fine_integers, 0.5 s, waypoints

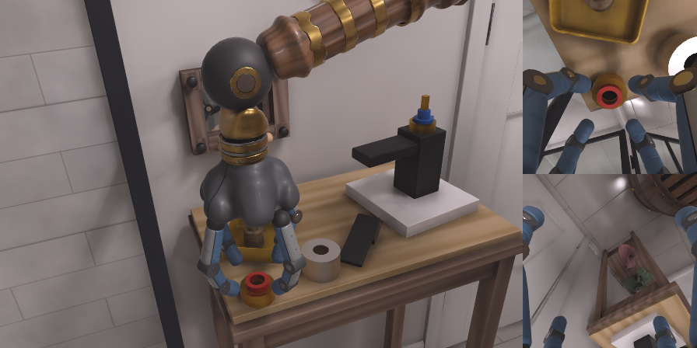R 496 -88 168, 0 0 -100, 0 100 0, 195, tips 0 -110 179, 109 0 179, 0 109 179, -109 0 179. L 569 608 71, 0 0 -100, 26 -97 0, 70, tips 0 44 179, 45 0 179, 0 -45 179, -45 0 179. Base. Camera 112 815 485, 79 -39 -46, -48 -88 -7
49568,-8800,16754,-1,-31392,-10,19540,0,-10960,17892,10937,1,17900,2,10941,17898,-10937,2,17900,56885,60847,7052,31121,4112,-1,6966,0,4443,17886,4469,1,17884,-19,-4482,17868,-4478,-1,17875,0,0,0

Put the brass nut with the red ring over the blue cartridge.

49567,-8778,16758,-2,-31391,5,19540,0,-10956,17894,10935,1,17900,2,10935,17900,-10936,2,17900,57256,60689,5368,31152,4083,32,5871,0,3825,17886,3969,1,17884,-18,-3914,17867,-3978,-1,17875,5,13,0
